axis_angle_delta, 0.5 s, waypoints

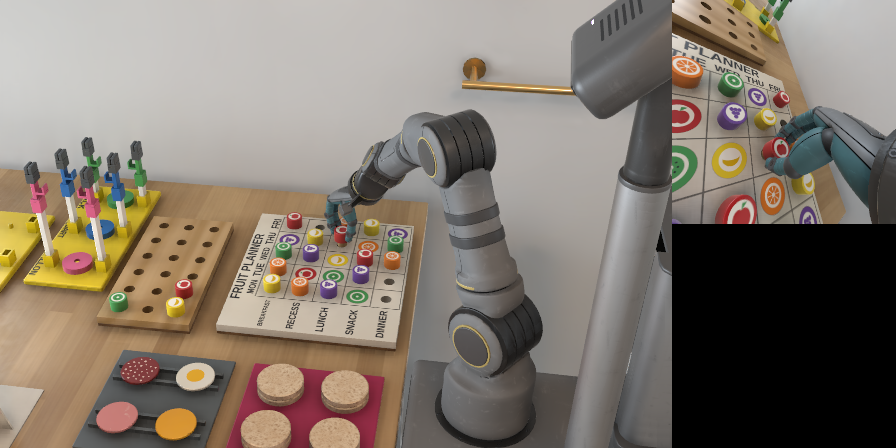R 334 -372 51, 0 0 -100, 71 -71 -1, 23, tips 13 21 104, 20 57 105, 5 57 105. Base. Camera 119 970 984, 14 -82 -56, -99 -16 -1

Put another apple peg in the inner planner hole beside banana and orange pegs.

position: 0.0 0.0 -1.3; rotation: 0.45 -0.75 -0.49 0.1; gripper: 0.8; thumb: 0.0 0.8 -0.2; index: 0.0 -0.5 -0.1; middle: 0.0 -0.3 -0.1
base: 0.0 0.0 0.0
